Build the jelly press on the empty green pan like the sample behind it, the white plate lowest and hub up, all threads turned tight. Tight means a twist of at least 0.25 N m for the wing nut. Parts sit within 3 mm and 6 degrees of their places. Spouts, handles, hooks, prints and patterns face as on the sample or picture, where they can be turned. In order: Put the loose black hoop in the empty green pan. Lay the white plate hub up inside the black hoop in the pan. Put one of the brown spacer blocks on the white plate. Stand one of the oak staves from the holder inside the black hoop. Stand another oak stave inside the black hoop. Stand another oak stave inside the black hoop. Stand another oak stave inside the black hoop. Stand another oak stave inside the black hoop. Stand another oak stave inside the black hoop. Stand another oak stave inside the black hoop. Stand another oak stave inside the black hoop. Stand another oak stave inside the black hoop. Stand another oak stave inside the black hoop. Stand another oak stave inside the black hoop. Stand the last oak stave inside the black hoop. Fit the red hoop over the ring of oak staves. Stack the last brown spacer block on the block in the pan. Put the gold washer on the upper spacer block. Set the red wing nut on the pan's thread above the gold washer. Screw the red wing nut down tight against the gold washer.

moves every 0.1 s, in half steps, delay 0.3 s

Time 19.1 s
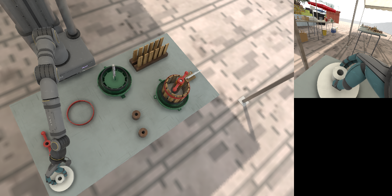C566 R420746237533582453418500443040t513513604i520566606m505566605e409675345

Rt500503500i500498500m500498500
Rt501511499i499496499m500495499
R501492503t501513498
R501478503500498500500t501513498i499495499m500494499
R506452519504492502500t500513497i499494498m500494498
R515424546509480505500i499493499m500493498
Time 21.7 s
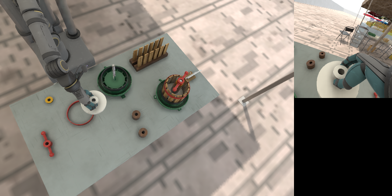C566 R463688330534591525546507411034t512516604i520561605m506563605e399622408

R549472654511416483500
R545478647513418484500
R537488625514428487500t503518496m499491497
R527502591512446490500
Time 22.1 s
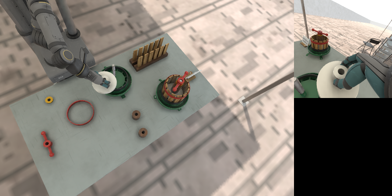C566 R472683356525587542581504442034t512516604i520561605m506563605e399622415

R516508556508464493500
hold
hold
hold
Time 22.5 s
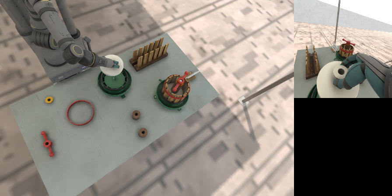C566 R478682376512583554597501477034t513516604i520561605m505563605e397621410

hold
hold
hold
hold
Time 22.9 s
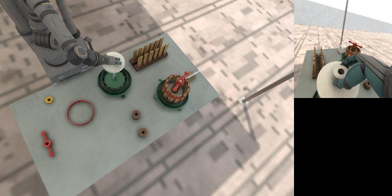C566 R478683378510582556598500482034t513516604i520561605m505563605e397621409

R499498497
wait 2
R498510499497500501500
R498522499492500503500
R499534502
R499540502493500501500
R498554499
R499568497
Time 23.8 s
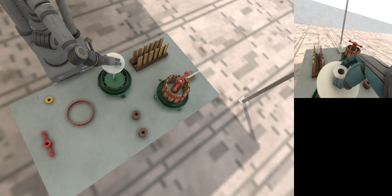C566 R478686378509584553598500482034t513516604i520561605m505563605e397621409

R499590497t501518496i499492499
R499606497e485512393
R498618499e485524373
R499618497e488538367
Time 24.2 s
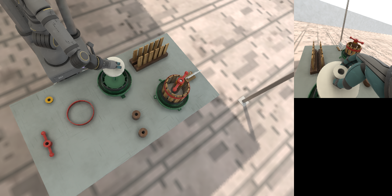C566 R478696379510585552598500482034t513515604i520561605m505563605e396621402

R498610499
R498596499
R498572499
R498550499
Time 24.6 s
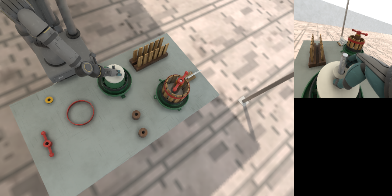C566 R478716379509585553598500482034t513516604i520561605m505563605e393627380

R501526498
hold
hold
R498498499
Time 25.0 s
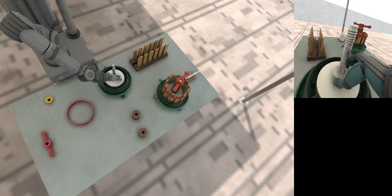C566 R478727379509585552598500482034t513516604i520561605m505563605e394633369

hold
hold
R498500499t500509499i500496499m500496499
Rt500499500i500499500m500499500
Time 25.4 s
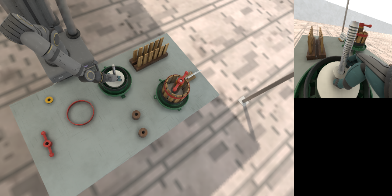C566 R478727379509585552598500482034t513516604i520561605m505563605e394633369

Ri500501500m500501500
R501498498t500499500i500502500m500502500
Rt500499500i500503500m500502500
R501494498t500498500i500503500m500503500
R500480500t500493500i500508500m500506500
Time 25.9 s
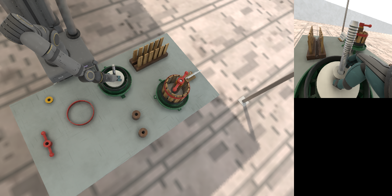C566 R478727379509585552598500482038t512513604i520563606m505564605e394633369

R501464494498498499500t500497500i500503500m500502500
R514452469486492497500t500494500i500507500m500506500
R529450436471484496500t500492500i500509500m500508500
R546464398455478495500
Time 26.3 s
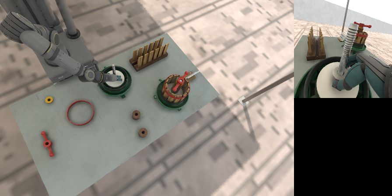C566 R478725378509585552598500482047t512509604i520569606m505569605e394631371

R557484372446474495500
R565506358443474493500
R569518353440474494500t501500500
R576526357440476494500m501501500
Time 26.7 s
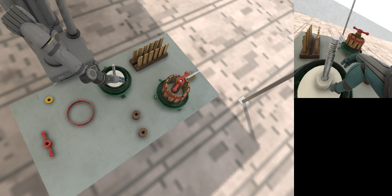C566 R486719361507595530600494496063t512501604i520577606m505576605e398631374

R586528364438478493500
R597524370438480493500
R603518375437480492500
R602516373437482492500
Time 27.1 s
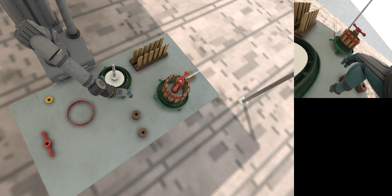C566 R497722339508600502599492511063t513501604i520577606m505577605e407639365

R598520373437482492500
R587530376438484493500
R575538386443484493500
R554542413454488494500
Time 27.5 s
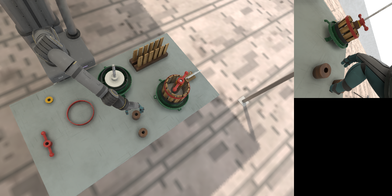C566 R514725317513594469597495525063t513501604i520578606m506577605e421653360

R532540442467492494500
R515528472480496494500
hold
hold
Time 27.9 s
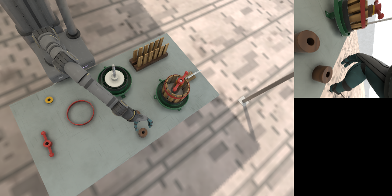C566 R525731300519581445594500533063t513501604i520578606m506577605e430670358

hold
hold
hold
hold
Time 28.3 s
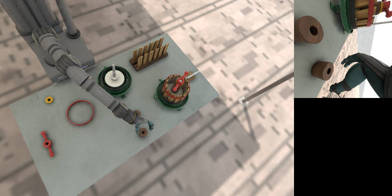C566 R525733299521579442594500534063t513501604i520578606m506577605e430672358

R499498502
hold
R499498502
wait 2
R498510499
R497526501
R496546500
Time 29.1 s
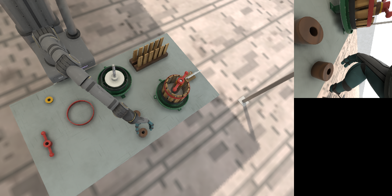C566 R525733299521579442594500534063t513501604i520578606m506577605e430671358

R497558501t500503500i500499500m500497500
R498558499t500505500i500496500m500495500
R498548499t500505500
R498528499t500505500i500496500m500495500
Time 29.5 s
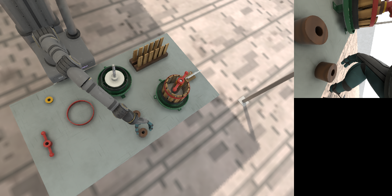C566 R525739299521579442594500534063t513502604i520577606m506577605e430675357

Rt500505500i500496500m500495500
Rt500505500i500496500m500495500
Rt500505500i500496500m500495500
Rt500505500i500496500m500495500
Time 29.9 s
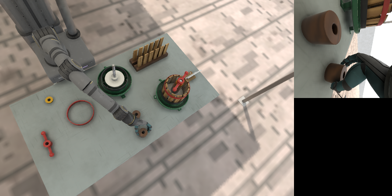C566 R525746299521579442594500534051t513508604i520573606m506571605e431679356

Rt500499500i500496500m499500500
Rt500502500i500499500m500499500
Rt500509499i499497499m500496499
R500490500t501516498i499495499m500493498
R500476500t501518497i499493499m500492498
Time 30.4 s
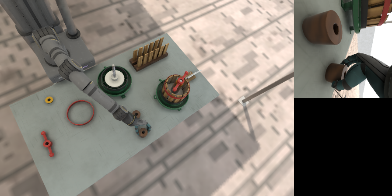C566 R525746299521579442594500534047t513509605i520569606m505568605e431679356

R497448494499502502500t501518497i500492499m499491498
R489418483499504502500
R489392478499504502500
R491382486
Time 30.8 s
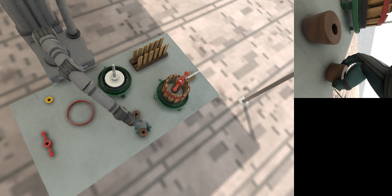C566 R525744299521579442594500534044t513512604i520568605m506567605e431677357

R501404503500498500500
R505450516501496498500
R509488518
R505506512
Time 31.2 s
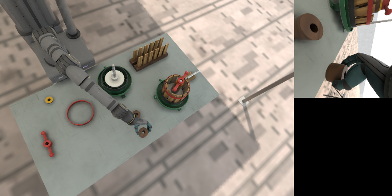C566 R524725297519579441595501532043t513512604i520568605m505567605e429667358

R503504504500498500500
hold
hold
R498498499
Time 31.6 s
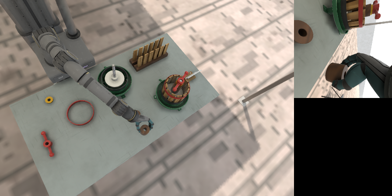C566 R525724299521579442594500534043t513512604i520568605m505567605e429666359

B499501500
B493505500
B482513500
B469522500
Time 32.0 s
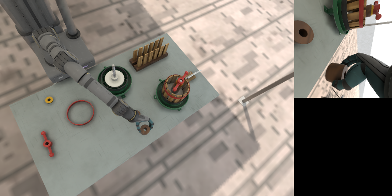C566 R525724299521579442594500534043t513512604i520568605m505567605e429667359

B458530500
B452535500
B450536500
B454533500
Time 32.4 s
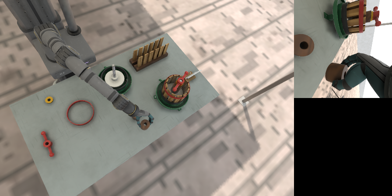C566 R525724312521579442594500534043t513512604i520568605m505567605e429666372

B461528500
B472520500
B485511500
hold
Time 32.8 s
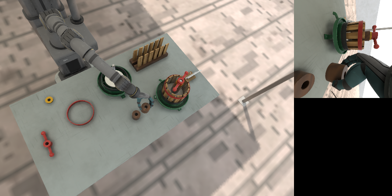C566 R526724338521579442594500534043t513512604i520568605m505567605e430667395

hold
hold
hold
Rt500517497m500491498
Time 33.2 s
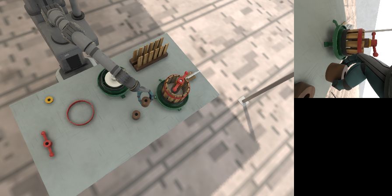C566 R526724340521579442594500534043t513512604i520568605m505567605e430667400

hold
hold
R496486503502504501500
R492470507501510503500
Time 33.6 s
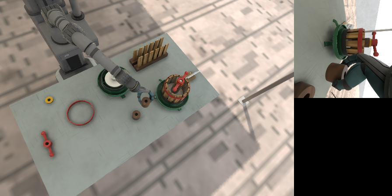C566 R526724340521579442594500534043t513512604i520568605m505567605e430667400

R478442520503520506500
R461420536504528509500
R444402552506536510500
R428394562504542509500
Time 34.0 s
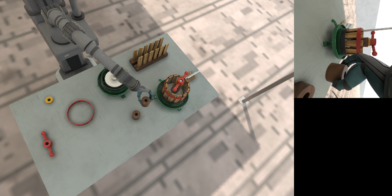C566 R525720341517579442595501530043t513512604i520568605m505567605e430662402

R416396571503546506500
R406402577503548504500
R400410583501548503500
R398416584500546500500
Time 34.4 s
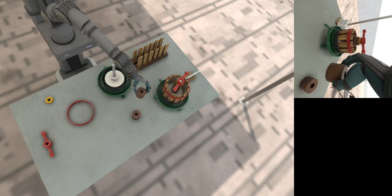C566 R514704351500581442599506509043t513512604i520568605m505567605e427642417

R397422586498544499500
R395428585496544495500
R399440583494540495500
R407454576491536495500
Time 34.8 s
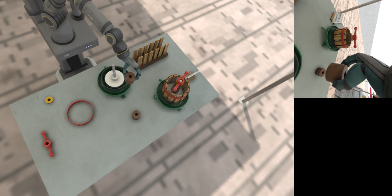C566 R497690365485581444598506483043t513512604i520568605m505567605e416627437

R428476557491528495500
R453492539492520498500
R476502519496512500500
hold
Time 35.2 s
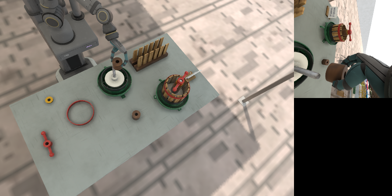C566 R480681379476580445592500461043t513512604i520568605m505567605e399622444

hold
R498500499
hold
hold
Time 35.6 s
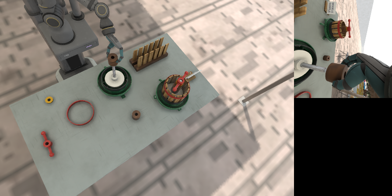C566 R478682381474579444591500458043t513512604i520568605m505567605e396621444

hold
hold
R499500497
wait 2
R498514495498500499500
R499526493
R499540493497500501500
R500544496
R501556498t502517498i499492500
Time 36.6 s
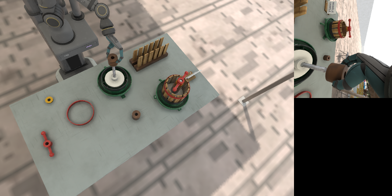C566 R478684380474578444591500458043t513512604i520568605m505567605e396621444

R501568498
R500592500
R500606500
R498610499
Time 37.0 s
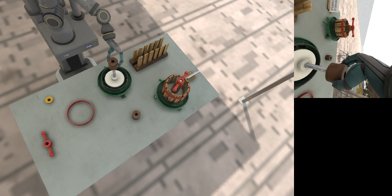C566 R478693380473578443591500458043t513512604i520568605m505567605e401622444

R498602499
R498578499
R500554500
R500528500
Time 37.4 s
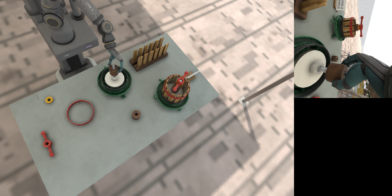C566 R478710380473578443591500457043t514511605i520568606m505567605e411624445

R498512499
hold
hold
hold
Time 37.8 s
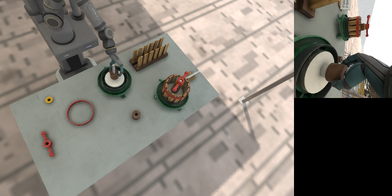C566 R478717380473578443591500458043t513511605i520568606m505567605e416626446

R499502497t500509499i500496500m500495500
Rt499500500i500499500m500499500
R499502497498500499500t500499500i500501500m500501500
R499500497t501499500i500502500m500502500
R498498499t501499500i500503500m500502500
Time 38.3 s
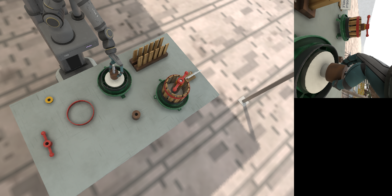C566 R478717380473578443591500458045t513511605i520569606m505567605e416626446

R498494499t501498500i500503500m500503500
R500484500t500491500i500508500m500508500
R502470501503502499500t499503500i500498500m500497500
R513452509509508491500t499511500i500491500m500489500
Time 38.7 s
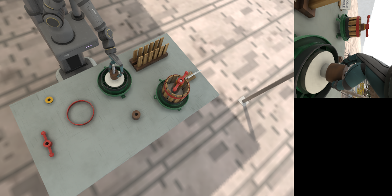C566 R478717380474578443591500458049t513509605i520571606m505570605e416626446

R529440526518518482500t500511500i500490500m500488500
R556446552530530473500t500506500i500490500m500489500
R580464575541538465500t500495500m500495500
R595488590549544462500i500493500m500496500
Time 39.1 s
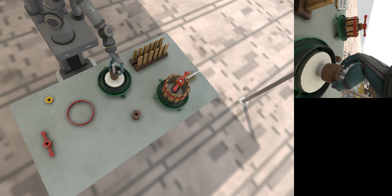C566 R481710383475582449588497452037t513515605i520566606m505562605e412625445

R600506595552546460500t500503499i500497499
R590524587551546463500t501512498i500496499m500496499
R576538575545540465500t500506500i500498500m500499500
R552542552533530472500t500505500
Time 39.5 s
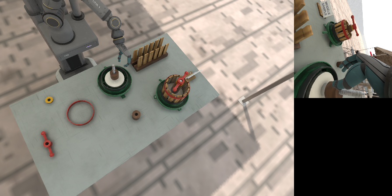C566 R497708398485597479572495431033t513513605i520559605m505557605e416626446

R530538529523520478500t500500501
R512524511513512489500t500508499i500496499m500497499
Rt500502500i500500499m500501500
hold
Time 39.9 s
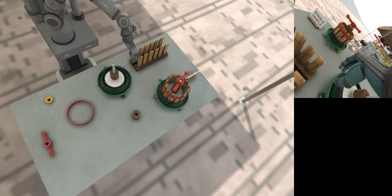C566 R506714407498600497559499419025t513519604i520557606m505556605e423630447

Ri500502500
Ri500501501
hold
R503502499
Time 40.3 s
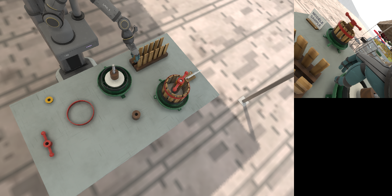C566 R506716408500600500557500418023t513521604i520557605m505557605e423630447

R507510504
R519522512
R530538520
R539546525
R540550527
R536544526t500505500i500494500m500495500
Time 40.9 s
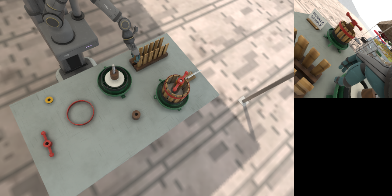C566 R508718409500600500557501418023t513521604i520557606m505557605e426632448

R528534519
R519522512t500505500i500494500m500495500
R509512505t500504500i500493500m500495500
R504504502t500504500i500494500m500495500
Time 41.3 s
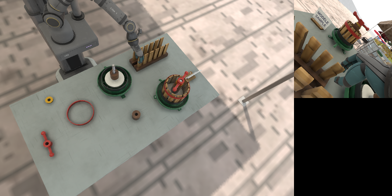C566 R515726414499600500557501418019t513523604i520555606m505555605e434638450

Rt500504500i500493499m500495500
Rt500499500i500498499m500495500
Rt500506498i499496498m500498499
R498498499t501513496i498494498m500497498
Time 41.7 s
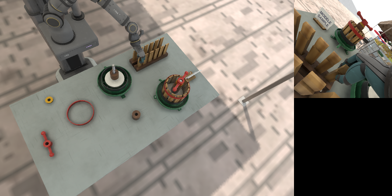C566 R517728415500600500557500418010t513527605i520548606m505549606e435639450

R498486499t502519493i498492497m499495496
R498468499t502517494
R497442496500498500500i498491497m499493497
R495422493500490500500
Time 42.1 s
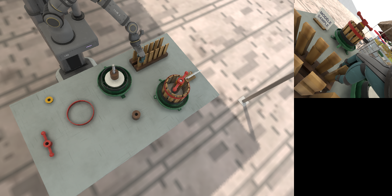C566 R517728415500600500557501418008t513527605i520547606m506548605e435639450

R480408478502470505500
R461404462503448511500
R447410446502434513500
R441420436501430512500
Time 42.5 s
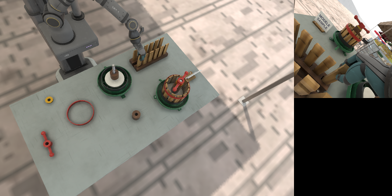C566 R516717414499600500562501421007t513528604i520548606m505548605e429634448

R444430435499430511500
R445438433498430508500
R446442429497430505500
R447442423496428503500
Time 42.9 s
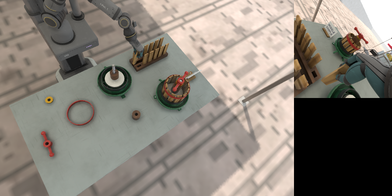C566 R508704406493600500584506446007t513528604i520548606m505548605e416627439

R445442415496422503500
R443442405497414501500
R435448394501406498500
R428460386503400495500
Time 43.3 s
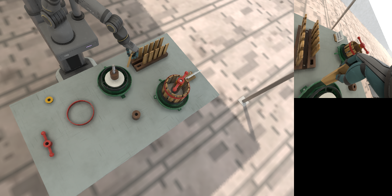C566 R499694394491599495598508482007t513528604i520548606m505548605e409626432

R416488389507398495500
R408516400509398496500
R405548422512400499500
R413568446513406500500
